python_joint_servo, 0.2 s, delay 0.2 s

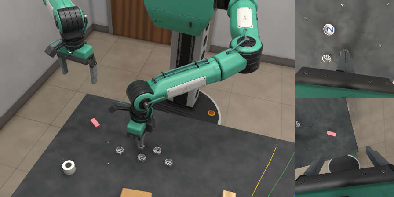R joints 96 26 -85 75 -87 98 -130, 693 -137 987, 0 0 -100, 0 -100 0, 110. L joints 88 19 -96 62 91 -83 -43, 744 123 827, 0 0 -100, -100 -7 0, 0. Torso joints 542. Camera 1351 430 1630, -68 -32 -67, -43 90 1
right.servo_j([1.680, 0.446, -1.492, 1.312, -1.510, 1.716, -2.268])
right.gripper.move(0.110)
left.servo_j([1.528, 0.325, -1.672, 1.073, 1.586, -1.442, -0.750])
left.gripper.move(0.000)
torso.move(0.542)

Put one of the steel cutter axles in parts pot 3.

right.servo_j([1.679, 0.446, -1.492, 1.312, -1.510, 1.716, -2.268])
left.servo_j([1.527, 0.327, -1.672, 1.075, 1.585, -1.442, -0.751])
left.gripper.move(0.018)
